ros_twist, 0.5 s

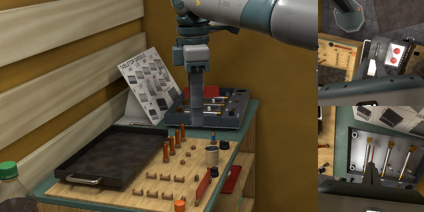R 430 -581 1004, -4 2 -100, -29 -96 -1, 2. L 542 328 1199, 0 0 -100, 0 100 0, 28. Base. Camera 629 1234 1528, -1 -95 -31, -100 3 -6

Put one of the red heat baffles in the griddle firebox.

right_twist: {linear: {x: -0.005, y: -0.027, z: -0.084}, angular: {x: 0.00, y: 0.00, z: -0.01}}
right_gripper: {position: 0.000}
left_twist: {linear: {x: 0.001, y: -0.001, z: 0.000}, angular: {x: 0.00, y: 0.00, z: 0.00}}
left_gripper: {position: 0.028}
cmd_vel: {linear: {x: 0.000, y: 0.000}, angular: {z: 0.000}}
